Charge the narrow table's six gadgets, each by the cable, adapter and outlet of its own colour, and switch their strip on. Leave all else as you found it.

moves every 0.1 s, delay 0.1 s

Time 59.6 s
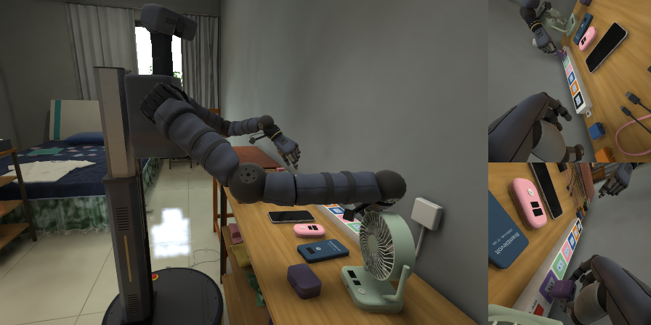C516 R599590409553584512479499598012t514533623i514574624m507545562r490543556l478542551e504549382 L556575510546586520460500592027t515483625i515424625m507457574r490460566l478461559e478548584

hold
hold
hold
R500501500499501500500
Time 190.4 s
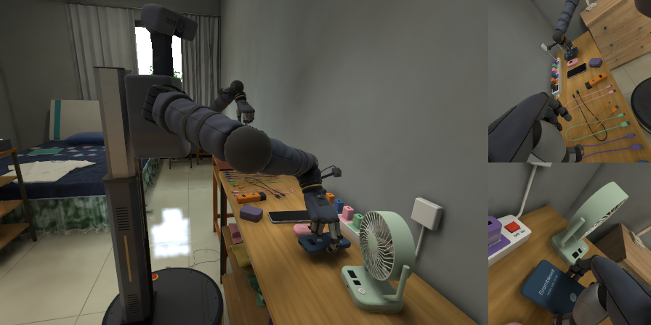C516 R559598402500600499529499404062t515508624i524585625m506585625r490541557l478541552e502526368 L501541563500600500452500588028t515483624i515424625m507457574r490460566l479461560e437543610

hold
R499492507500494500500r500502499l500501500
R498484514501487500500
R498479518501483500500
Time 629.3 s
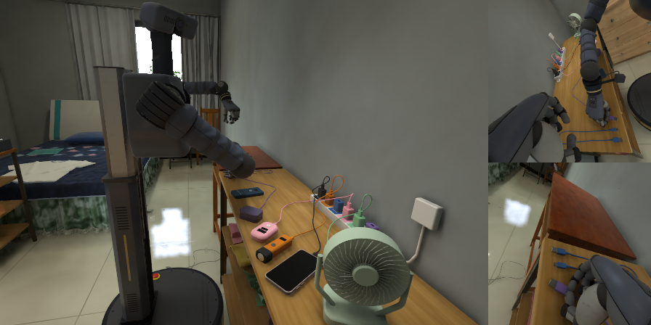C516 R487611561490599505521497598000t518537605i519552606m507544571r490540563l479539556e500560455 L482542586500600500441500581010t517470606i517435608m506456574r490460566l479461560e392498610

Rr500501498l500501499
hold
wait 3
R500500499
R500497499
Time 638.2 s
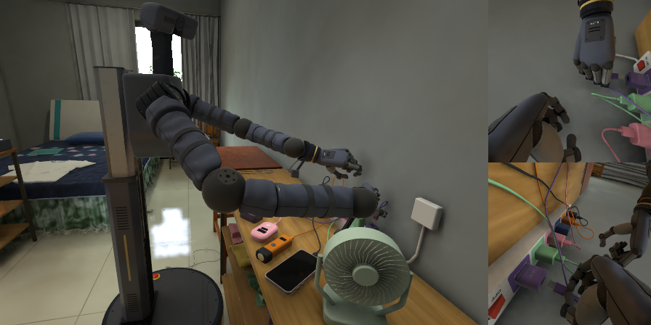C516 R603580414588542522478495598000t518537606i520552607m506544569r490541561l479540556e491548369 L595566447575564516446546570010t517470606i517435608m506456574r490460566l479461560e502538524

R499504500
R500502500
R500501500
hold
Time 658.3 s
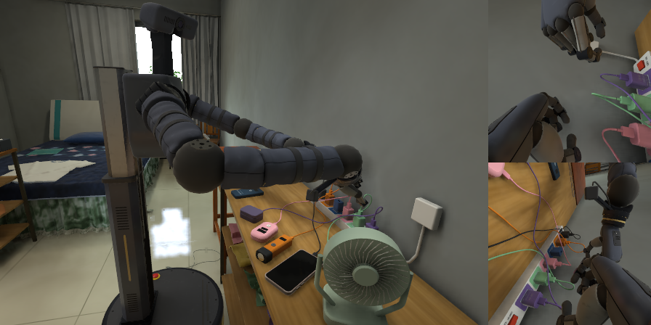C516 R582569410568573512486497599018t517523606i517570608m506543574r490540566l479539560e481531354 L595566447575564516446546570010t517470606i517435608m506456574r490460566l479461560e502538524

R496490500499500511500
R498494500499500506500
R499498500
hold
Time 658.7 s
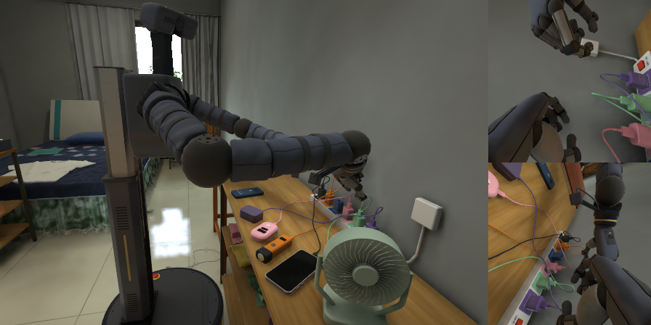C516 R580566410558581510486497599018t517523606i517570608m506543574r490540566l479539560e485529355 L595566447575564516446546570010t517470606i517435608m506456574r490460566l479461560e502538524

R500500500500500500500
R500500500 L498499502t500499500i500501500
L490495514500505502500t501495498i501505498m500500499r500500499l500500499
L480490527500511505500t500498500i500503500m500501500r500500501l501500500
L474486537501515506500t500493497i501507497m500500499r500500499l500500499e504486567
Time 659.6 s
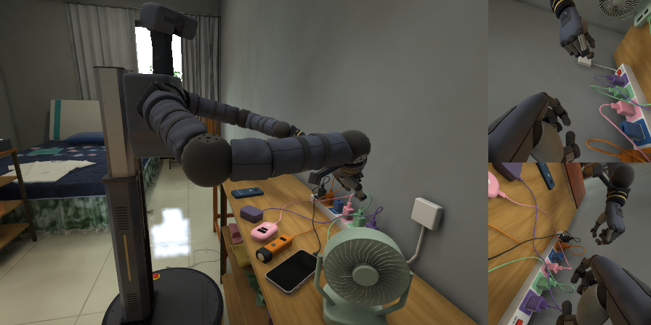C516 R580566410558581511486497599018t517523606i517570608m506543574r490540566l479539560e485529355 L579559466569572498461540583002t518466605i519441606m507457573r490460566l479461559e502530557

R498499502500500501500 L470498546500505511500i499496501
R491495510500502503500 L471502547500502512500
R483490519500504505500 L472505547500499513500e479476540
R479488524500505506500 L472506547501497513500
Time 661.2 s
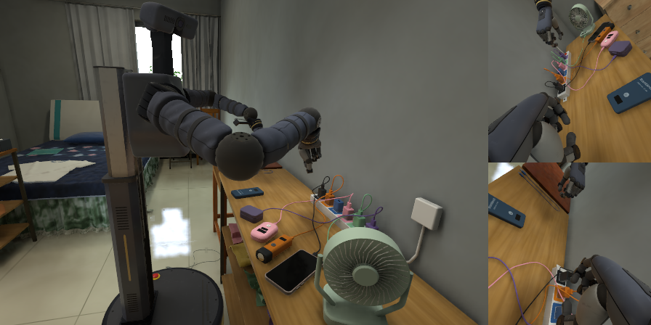C516 R557564457524597501514496599018t517523606i517570608m506543574r490540566l479539560e500530369 L524573543511599496449509586006t518468606i518438607m507456574r490460566l478461560e448509615

R492505537501505508500 L465518531500508507500
R493505534500505507500e519503524 L464519530500509506500
R494505529500504506500e515502520 L464519529500509505500
R496502517e508501511 L463519528500509505500
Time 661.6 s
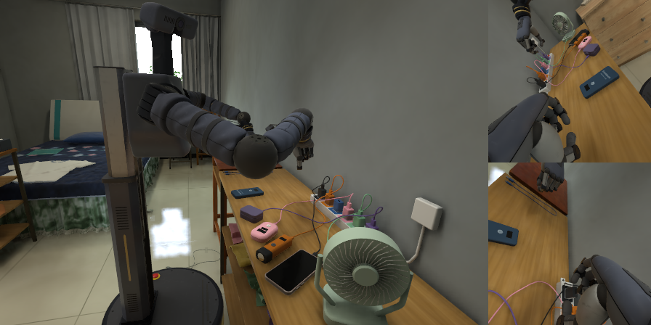C516 R554566472513599500522497598018t517523606i517570608m506543574r490540566l479539560e508532379 L508581556503600495459506591006t518468606i518438607m507456574r490460566l478461560e433512618

L463519527500510506500
L463520527500510506500
R500500499 L465520527500509505500
L470523524499508504500
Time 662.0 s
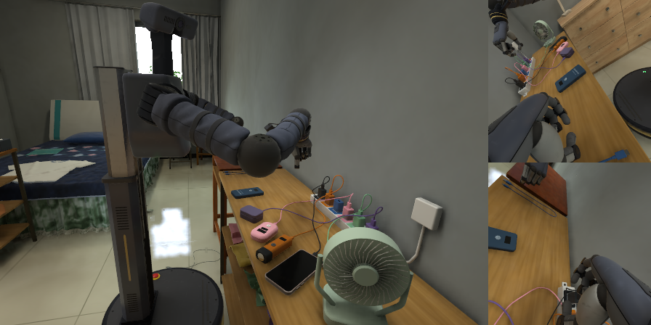C516 R553566473513599500522497597018t517523606i517570608m506543574r490540566l479539560e509532380 L492590567494600495472503596006t518468606i518438607m507456574r490460566l478461560e422513618

L476526519499506504500
L486527510
L495524503501501501500
L500514500
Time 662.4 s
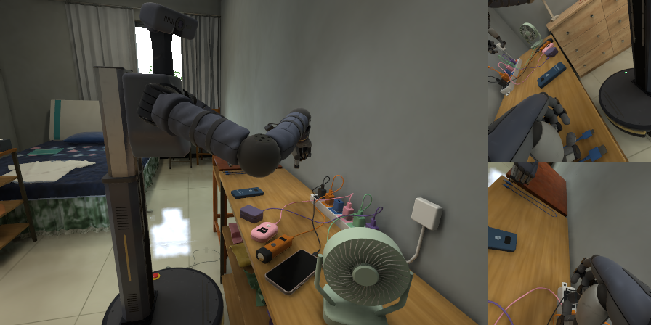C516 R553566473513599500522497597018t517523606i517570608m506543574r490540566l479539560e509532380 L485600572490599494477504597006t518468606i518438607m507456574r490460566l478461560e421513618

hold
hold
L500500500
Ri500501500
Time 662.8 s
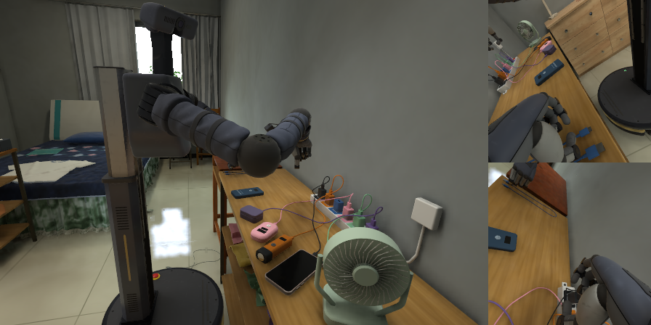C516 R553566473513599500522497597018t517523606i517570608m506543574r490540566l479539560e509532380 L485602572490599495477503597006t518468606i518438607m507456574r490460566l478461560e423514618

Rt513507503i499509505m500500506r500500502
Rt536524501i500531509m499511531r499500517l500499504
Rt548544490i502558499m497554551r496527548l497508529
Rt538558475i506557489m498598530r493578547l487542544
Rt509559466i508541481m500599496r493598518l479574528
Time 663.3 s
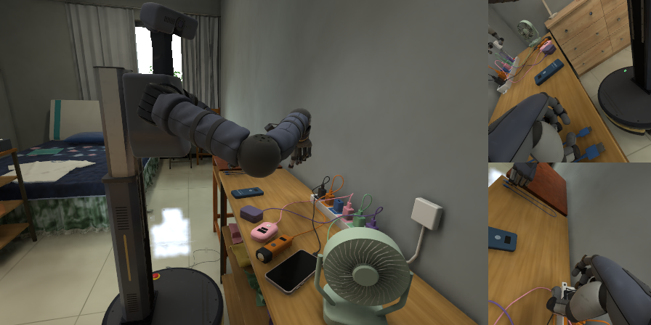C516 R553566473513599500522497597025t559552605i517614615m504569620r489548600l480540577e509532380 L485602572490599495477503597006t518468606i518438607m507456574r490460566l478461560e423514618

Rt491543472i508515490r496577488l482571502
Rt489521486i505506495m501513491r499534482l493539489
Rt493503500i499492509m500493505r500510491l500511492
Rt496485511i492463524m499452521r501481512l501497502
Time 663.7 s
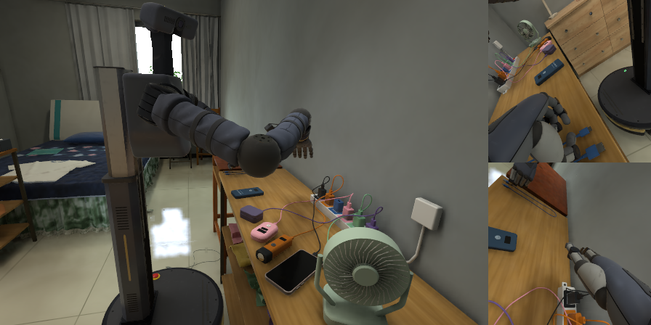C516 R553566473513599500522497597028t561602574i525640600m505650605r483638604l459613594e509532380 L485602572490599495477503597006t518468606i518438607m507456574r490460566l478461560e423514618

Rt488470514i491430528m500412500r503433515l506466511
Rt477458508i495424517m501410468r506405484l515432494
Rt468458497i499442502m502441452r506424451l516432468
Rt477469493i500473497r504464450l507459457
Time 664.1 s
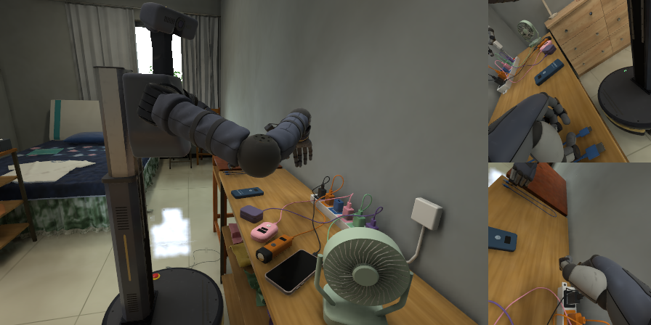C516 R553566473513599500522497597000t542570588i517569629m505553600r488557607l473563600e509532380 L485602572490599495477503597006t518468606i518438607m507456574r490460566l478461560e423514618

Rt486484496m501496488l505488473
Rt494494498i500497499m501499494r501500493l504500489
Rt498498499l501500496 L498501500t500503500i500497500
Rt498498499r500500499 L490504497
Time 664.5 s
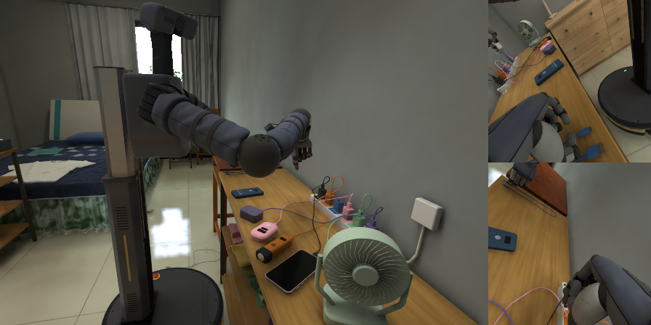C516 R553566473513599500522497597000t524547582i516552626m506543578r490540567l477538563e509532380 L485602572490599495477503597006t518468606i518438607m507456574r490460566l478461560e423514618

Rt498498498i500497499m500500499 L480508494500499500500t500503500
L475510493
L475511493500498500500
L482513495
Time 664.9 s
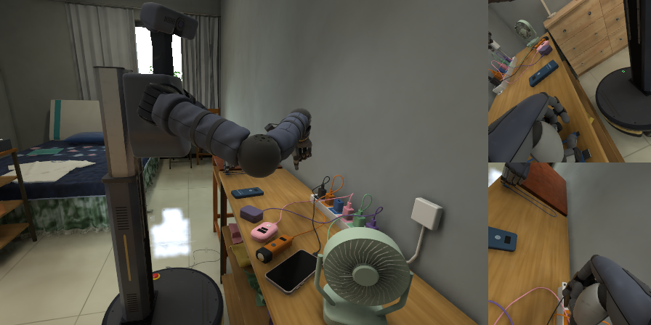C516 R553566473513599500522497597000t522544581i517548625m507543575r490540566l478538560e509532380 L478605570490599495476503597010t518471606i518435608m507456574r490460566l478461560e419514618

L491513497
L501510500
L508506502
L513502503
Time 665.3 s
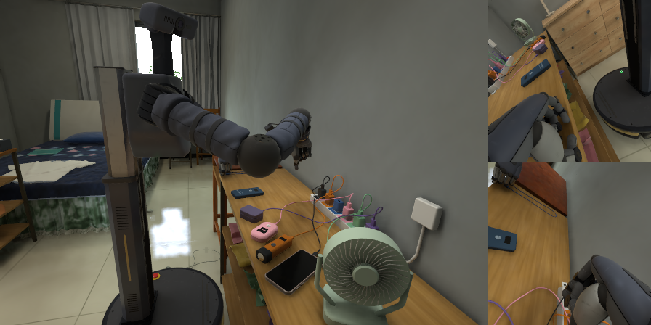C516 R553566473513599500522497597000t521544580i517548624m506543575r490540566l478538560e509532380 L473610569490599495475503597011t518471606i518435608m507456574r490460566l478461560e418514618

L515500504
L516500504
L516500504
L515500503e514499501
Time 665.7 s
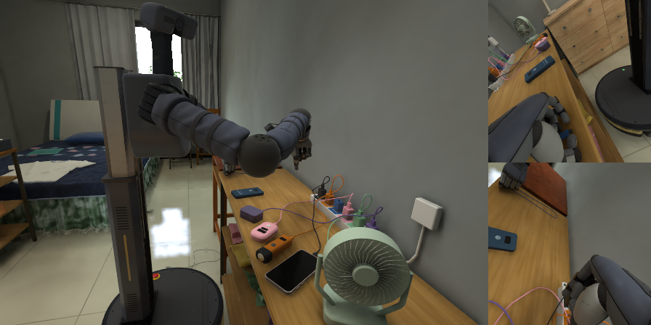C516 R553566473513599500522497597000t521544580i517548624m506543575r490540566l478538560e509532380 L480611571490599495475503597011t518471606i518435608m507456574r490460566l478461560e424516618

L513501503
L509501502
L502502501
hold
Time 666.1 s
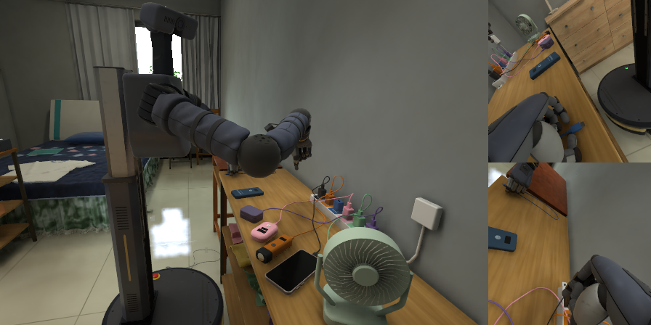C516 R553566473513599500522497597000t521544580i517548624m506543575r490540566l478538560e509532380 L485611572490599495475503597010t518471606i518435608m507456574r490460566l478461560e428516618

hold
L500502500t499501501
hold
Lt499497501i500504500
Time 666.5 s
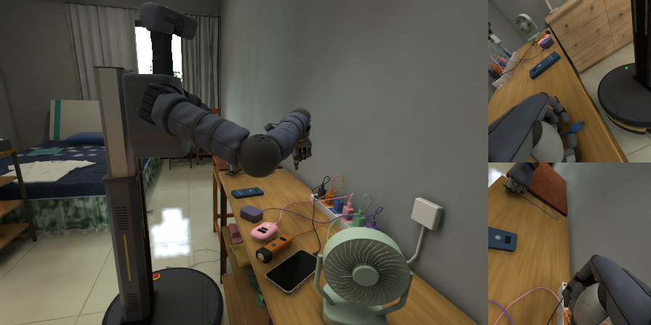C516 R553566473513599500522497597000t521544580i517548624m506543575r490540566l478538560e509532380 L485611572490599495475503597010t518470606i518435608m507456574r490460566l478461560e428516618

L501502501t499496501i500505500
L502501501
L502502501i500505500
Lt499498500i500505500
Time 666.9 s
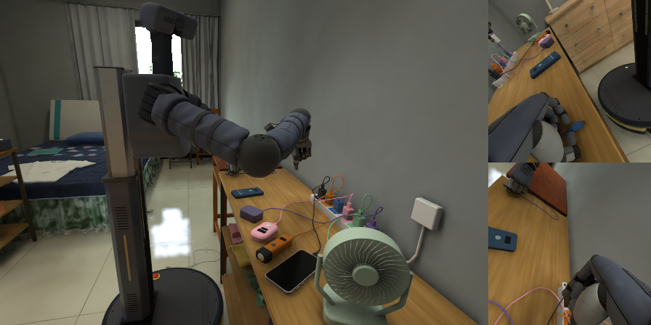C516 R553566473513599500522497597000t521544580i517548624m506543575r490540566l478538560e509532380 L485611572490599495475503597004t518467606i518439608m507456574r490460566l478461560e428516618

hold
Lt499498500i500505500
Li501505500
Lt500498501
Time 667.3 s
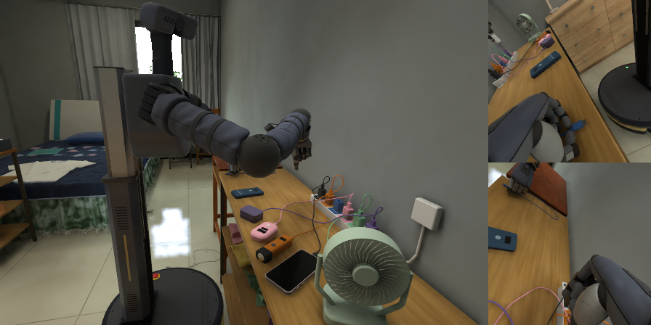C516 R553566473513599500522497597000t521544580i517548624m506543575r490540566l478538560e509532380 L486611572490599495475503597000t518464606i519445608m507456574r490460566l478461560e428516618

Lt500497501i501504500
Lt500497501
Lt500499499i500502499l500500499
Lt500497498i500504498m500500498r500500498l501500498
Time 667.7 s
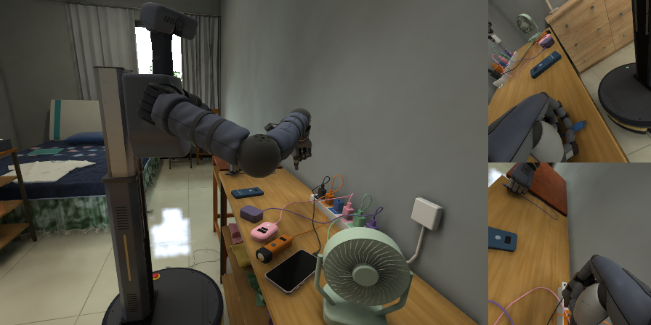C516 R553566473513599500522497597000t521544580i517548624m506543575r490540566l478538560e509532380 L486611572491599495475503597000t518463606i520448608m507456574r490460566l478461560e428516618

L499499499m500500497r500500497l501500497
L499494500
L499489500i501504498m500500498r500500498
L499485500m500500498
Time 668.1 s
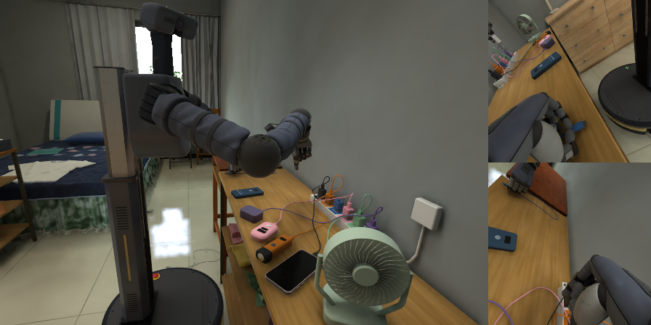C516 R553566473513599500522497597000t521544580i517548624m506543575r490540566l478538560e509532380 L486609572490599495475503597000t517463606i519448608m507456572r490460564l479461557e428516618

L500481500t501496499r500499498l500499499
L500480500t501495498m500500497r500499498l500499498
L500487500i501505497m500500497r500500497l500500498
Lt501494497i501506497m500500497r500500497l500500498
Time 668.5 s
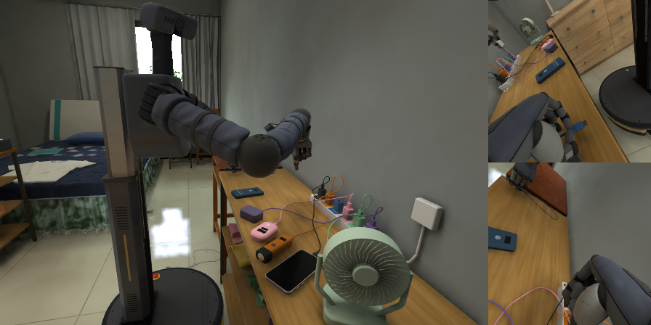C516 R553566473513599500522497597000t521544580i517548624m506543575r490540566l478538560e509532380 L485601572490599495475503597000t518463606i520449608m507456568r490459561l479460555e423514618

Lt501493497i501506496m500500497l500499498
Lm500500497r500499497l500499498
hold
Li500507496m500499498l500499498
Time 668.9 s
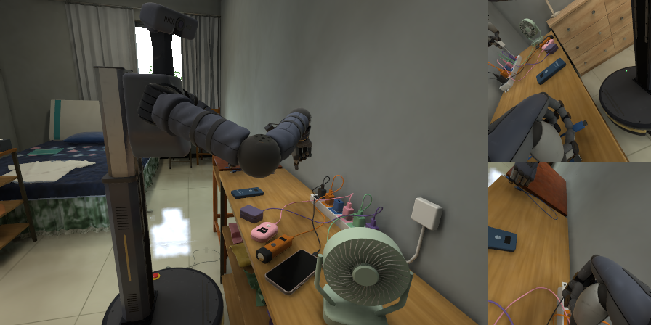C516 R553566473513599500522497597000t521544580i517548624m506543575r490540566l478538560e509532380 L485601572490599495475503597000t518463606i520449608m507456565r490459558l479459553e423514618

R501502502501500500500 L503498497m500499498r499499498
R502507508503500497500 L514494488500499500500
R504512513506500495500 L526491479499498500500
R505515515507499494500 L533488473499498500500
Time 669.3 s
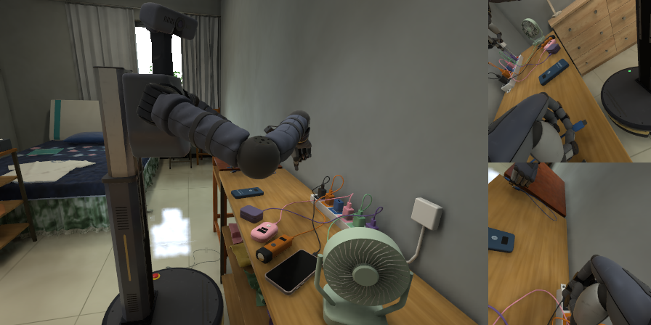C516 R554569477516599504522492597000t521544580i517548624m506543575r490540566l478538560e508535380 L491599568490599494474503596000t518463606i519449608m507455563r490458556l478458552e428514618

R505515515507499494500 L536487471500497500500
R504515516507499494500 L536487471500497500500
R504515516507499494500 L536489470500497500500e538497493
R505515516506499493500 L535492468499497500500
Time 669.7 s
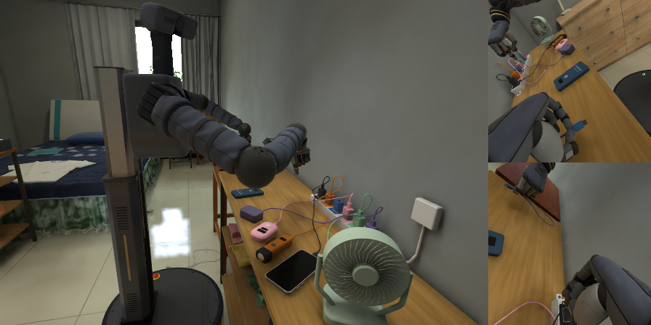C516 R556574483523596513520482596000t521544580i517548624m506543575r490540566l478538560e507539382 L505594557490599493470503595000t518463606i519449608m507455563r490458556l478458552e439515617

R505515516506499493500 L534497466499497500500
R505515516507499494500 L531504465500497500500r500499499l500500499
R504515516507499494500 L529509464500496499500
R504515516507499494500 L527512463499496499500t501491496i502508495e538505480
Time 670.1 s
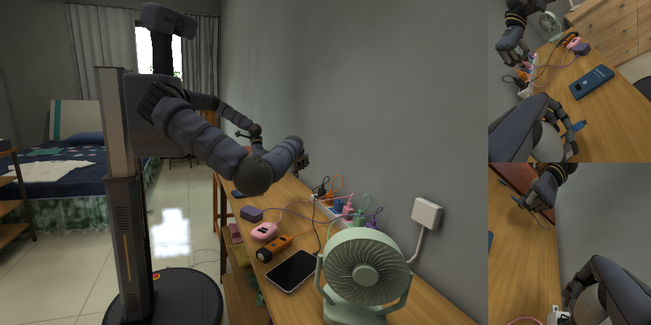C516 R559581491533591524515470594000t521544580i517548624m506543575r490540566l478538560e506547386 L521595540490599492465504594000t518463606i519449608m507455563r490457556l478458551e461516609

R504515516507499494500 L526514463499497500500t501490495i502510494
R505516515507499493500 L527514463500497500500t501488494i502511493
R505516516507499493500 L524515464500497500500t502487492i503512491
R505515516507499494500 L518517471500497499500t502485491i503514490
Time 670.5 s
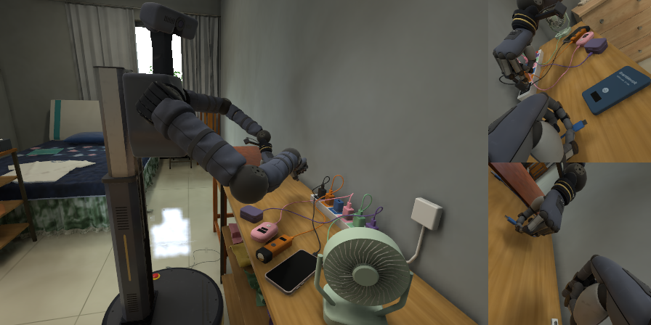C516 R561587497540586532511460591000t521544580i517548624m506543575r490540566l478538560e504552389 L531600526490599491462504592000t518462607i519449608m507455563r490457556l478458551e474519602

R504514516506499494500 L510519480
R504514515506499494500 L503518490500499500500e509508490
R504512512505499495500 L499514497t502488493i503512492e504506495
R503506507 L498508500t501492496i502508495e500503499
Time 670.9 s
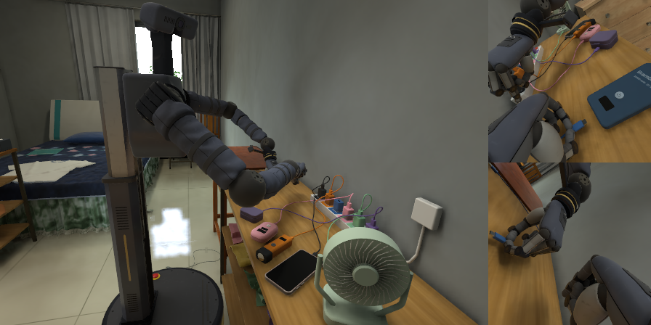C516 R563594505546578542506451587000t521544580i517548624m506543575r490540566l478538560e504557394 L534609519490599491459504591000t518462607i519449608m507455563r490457556l478458551e482524594

R501501502501500499500 Lt501493496i502507495
hold
hold
hold
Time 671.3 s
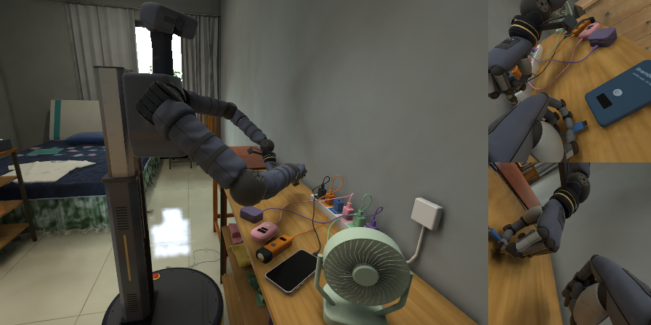C516 R564594506547577542505450586000t521544580i517548624m506543575r490540566l478538560e504557395 L534609519490599491459504591000t518463607i522449608m507455563r490457556l478458551e482524594

hold
hold
L500500499503500501500
L501499499506500502500
